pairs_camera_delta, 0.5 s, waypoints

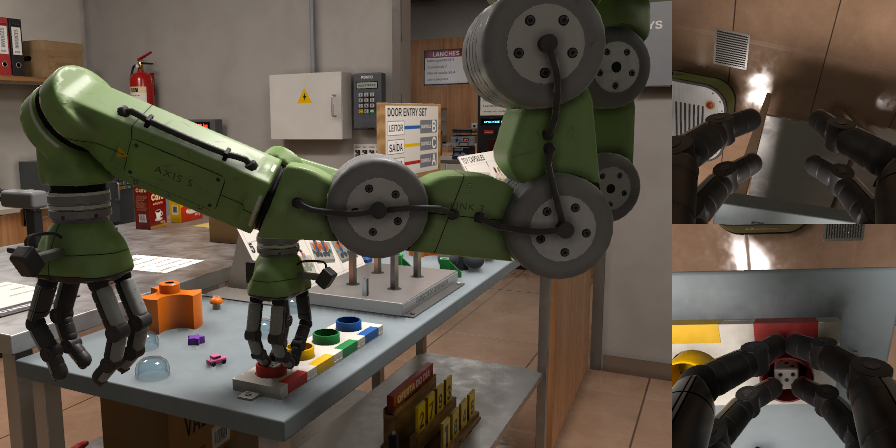R -78 189 1006, 2 99 15, -48 14 -87, 0, tips 18 -5 146, 18 8 146, -18 13 147, -18 -9 147. L -251 143 722, 2 99 15, -94 -3 33, 32, tips 19 24 147, 18 -24 147, -18 -24 147, -18 25 147. Base. Camera 1241, -2 -99 -15

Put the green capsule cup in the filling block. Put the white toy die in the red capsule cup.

R: position x=+0 y=+0 z=+0 rotation rx=+0.0 ry=+0.0 rz=+0.1 grip=+11 thumb thumb_x=+0 thumb_y=-8 thumb_z=+0 index index_x=+0 index_y=+5 index_z=+0 middle middle_x=+0 middle_y=-1 middle_z=-1 ring ring_x=+0 ring_y=-3 ring_z=-1 | L: position x=+0 y=+0 z=+0 grip=+1 thumb thumb_x=+0 thumb_y=+0 thumb_z=+0 index index_x=+0 index_y=+0 index_z=+0 middle middle_x=+0 middle_y=+0 middle_z=+0 ring ring_x=+0 ring_y=+0 ring_z=+0 | base forward=+0 left=+0 turn_left=+0.0
